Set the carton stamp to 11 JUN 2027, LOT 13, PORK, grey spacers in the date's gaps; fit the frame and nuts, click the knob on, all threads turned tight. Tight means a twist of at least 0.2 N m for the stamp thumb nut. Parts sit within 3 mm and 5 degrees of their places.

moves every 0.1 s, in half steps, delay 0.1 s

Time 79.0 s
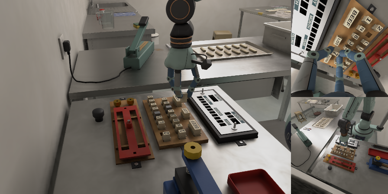C528 R523584417503600500402503482011t500474650i506504644m493504645e583463400

R559500581503500495500
R555502576
R549506570502500497500
R536512551
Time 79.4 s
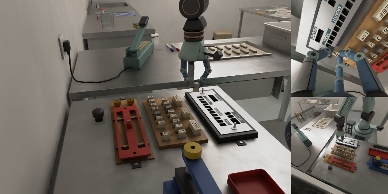C528 R537584436505600501402505482011t500474650i506504644m493504645e589461407

R520518531
R508520513501500498500
R502516504
R500510500
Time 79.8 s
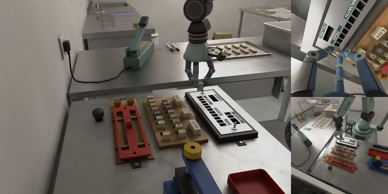C528 R540588440506600501402506482011t500474650i506504644m493504645e588462409

R500506500
hold
hold
hold
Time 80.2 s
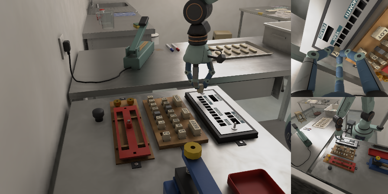C528 R540589441506600502402506482011t500474650i506504644m493504645e587462409

R501508498507500497500
R501516498509500497500
R501518498507500497500
R500518500503500499500
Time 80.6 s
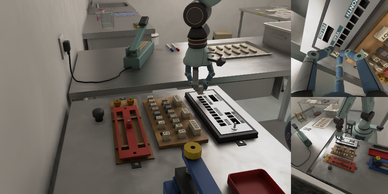C528 R540591440507600506402508483011t500474650i506504644m493504645e586463409

R500518500
R500514500
R500514500
R500514500
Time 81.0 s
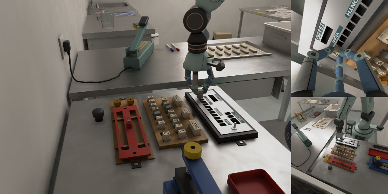C528 R540595440507600507402508483011t500474650i506504644m493504645e584464410

R500514500
R500512500
R501508498
hold
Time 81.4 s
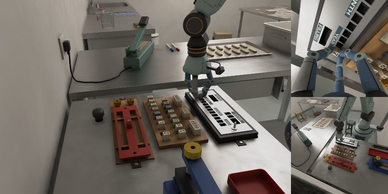C528 R540597440507600507402508483011t500474650i506504644m493504645e582466410

hold
Rt500495499i503502500m497502500
Rt500496499
Rt500496499i503502500
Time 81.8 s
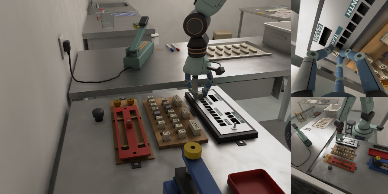C528 R540598440507600507402508483014t500472649i507505644m492505645e581466410

Rt500495499i503502500m497502500
Rt500495499i505503502m496502501
Rt500497499
Rt500500499i503501502m498501502
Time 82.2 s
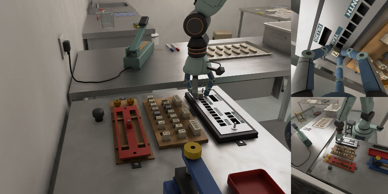C528 R540598440507600507402508483024t500466648i512507645m488507645e581466410

hold
hold
R500486500t500501499
R498472499
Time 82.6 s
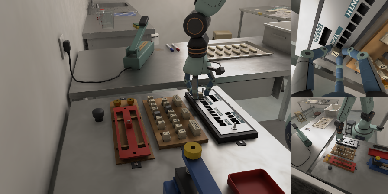C528 R540597440507600507402509483026t500467647i514508646m487508647e581466410

R488468489
R474474475499500502500
R453484456498500503500
R433494438494500505500
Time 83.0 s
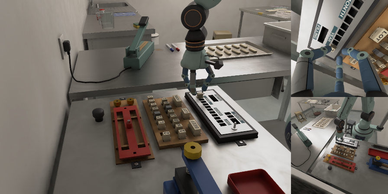C528 R534591435506600506402507483026t500468646i514508646m487508647e584464407

R426500428494500505500
R423502425495498507500
R427504429495498507500
R436510437494500505500
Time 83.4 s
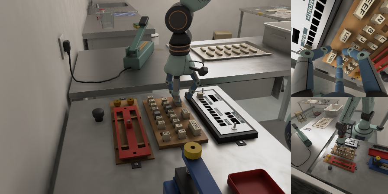C528 R520591421502600503402503482026t500468646i514508646m487508647e579466403

R456520458
R476528479498500503500
R490526490
R497520498
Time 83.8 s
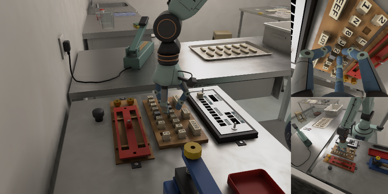C528 R511596413500600501402500482026t500468646i514508646m487508647e571472400

R500514500
R502508501
R502504501
hold
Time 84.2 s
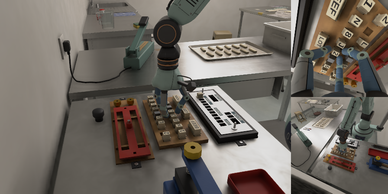C528 R511598413500600501402500482026t500468646i514508646m487508647e570473401

hold
hold
Rt500503502i495497498m506496497
hold
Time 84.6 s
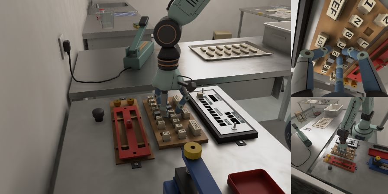C528 R511598413500600501402500482024t500468647i513507646m488507646e570473401

Rt500503501i495497498m506496497
Rt500505501i495497499m505497498
Rt500506500i495497498m505497498
Ri495497498m505497498
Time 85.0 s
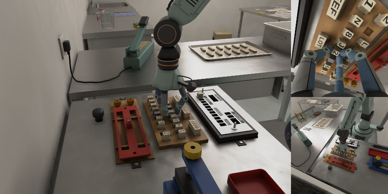C528 R511598413500600501402500482013t500472649i508504645m493504644e570473401

Rt500507500i495497498
Rt500507499m506497497
Ri494497497m506497496
hold
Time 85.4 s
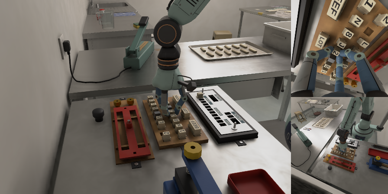C528 R511598413500600501402500482011t500474650i507504645m494504644e570473401

Rm506496496
hold
R498500499
R498488499
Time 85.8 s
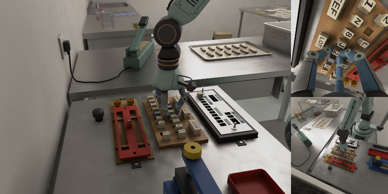C528 R511598413500600501402500482011t500474650i507504645m494504644e570473401

R500474500
R502458501
R502446504
R514450512
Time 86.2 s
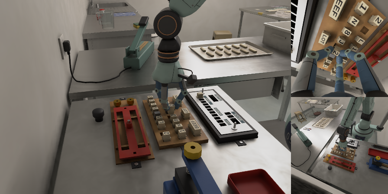C528 R511590413500600501402500482011t500474650i507504645m494504644e575469400

R529460522499500497500
R547476537
R563490550501500496500
R573496560502500494500
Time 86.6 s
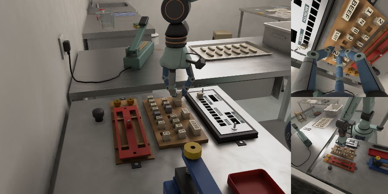C528 R521584421501600501402501482011t500474650i507504645m494504644e583463402

R575500561502500494500
R572502558502500494500
R564506551502500494500
R547512537
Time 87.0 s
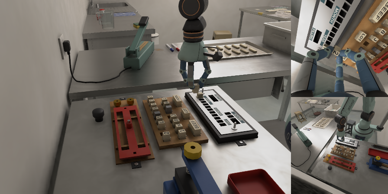C528 R537584433505600501402505482011t500474650i507504645m494504644e589460405

R529518522
R512518511
R502516504501500498500
R500512500
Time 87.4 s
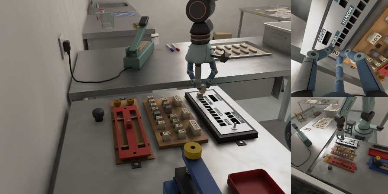C528 R541587436506600501402506482011t500474650i507504645m494504644e589461407

R498508499
hold
R500500500
hold
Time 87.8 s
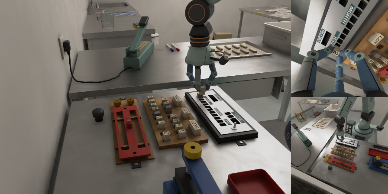C528 R541589436506600502402507482011t500474650i507504645m494504644e588462407

hold
R499508502496502495500
R498516503494502491500
R498520503
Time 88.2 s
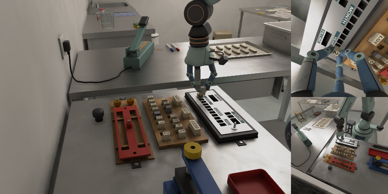C528 R541590436509600500402509483011t500474650i507504645m494504644e587462408

R499520502
R503518499
R501514498
R500514500
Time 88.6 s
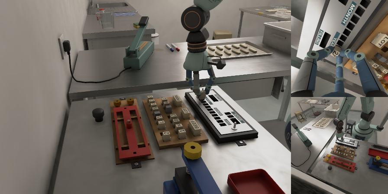C528 R541594437510599499402510483011t500474650i507504645m494504644e583465410

R499514502
R500514500
R500512500
R500508500
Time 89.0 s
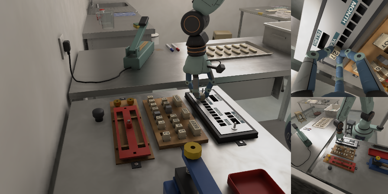C528 R541597437510599499402510482011t500474650i507504645m494504644e581466411

hold
hold
hold
Rt500495499i505503501m497502500
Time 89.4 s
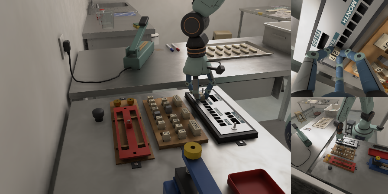C528 R541598437510599499402510482011t500474650i507504645m494504644e581467411

Rt500496499
Rt500496499i505503502m497502500
Rt500495499i506503502m496502500
Rt500495499i503502501m495503502
